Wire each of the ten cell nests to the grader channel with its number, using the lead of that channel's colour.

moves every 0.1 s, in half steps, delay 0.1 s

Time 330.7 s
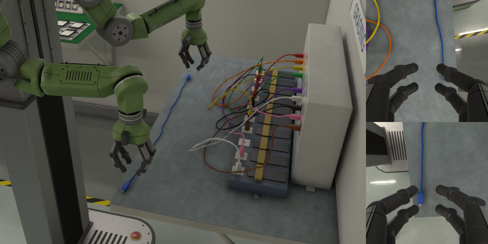C533 R467689479500600499596499472028t519478646i518522647m482522647r482478647e391616486 L513682624506600503410504543029t519522646i518478646m482478647r482522646e446630580

R491504500 L470532536495480507500
L481520523499486505500
L490510510
R500500500 L498502504500498500500
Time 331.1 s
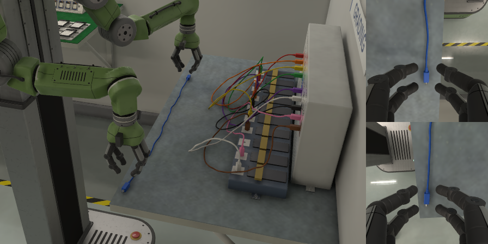C533 R464690480500600499596499472028t519478646i518522647m482522647r482478647e388616487 L506690632500600500404500528029t519522646i518478646m482478647r482522646e448631581

hold
hold
L499498498
hold
R502500499
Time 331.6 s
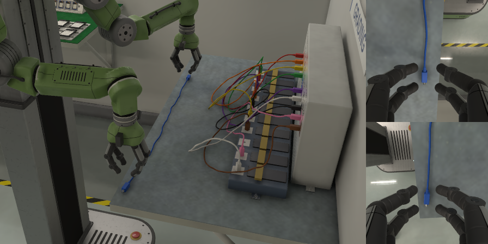C533 R464690480500600499596499472028t519478646i518522647m482522647r482478647e388616486 L506690633500600500404500527029t519522646i518478646m482478647r482522646e448631582

R503502498
hold
hold
R499512498500504500500 L502512499e500492500
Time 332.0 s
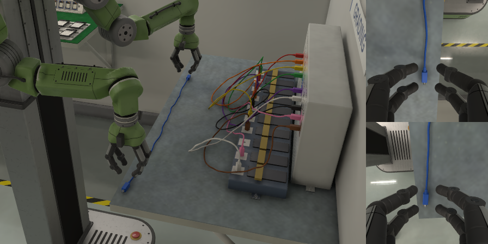C533 R465690479500600499596499472028t519478646i518522647m482522647r482478647e389616487 L506690633500600500404500527029t519522646i518478646m482478647r482522646e448631582

R501526497500508500500 L503526498503500501500
R501536497501510502500 L504536500
R501538497501512502500 L504540500
R502534499 L503534498
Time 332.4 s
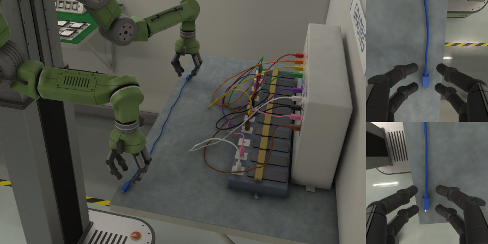C533 R465696479499600500594501467028t519478646i518522647m482522647r482478647e390617487 L506696633500600501404499527029t519522646i518478646m482478647r482522646e448630582

R500528500 L501526497
R499518498 L497518499
R497510499 L497512499
R498506501 L500504500
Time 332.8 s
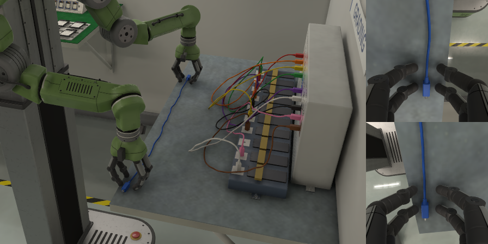C533 R465701479499600500593501465028t519478646i518522647m482522647r482478647e392619487 L507701633500600501404499527029t519522646i518478646m482478647r482522646e449632582

L500502500
R498502501500500500500
Li500500501
Rt500502500i500497500m500497500r500503500 Lt500497500i500501500m500503500r500498500
Rt500504500i500495500m500495500r500505500 Lt500495500i500504500m500505500r500496500
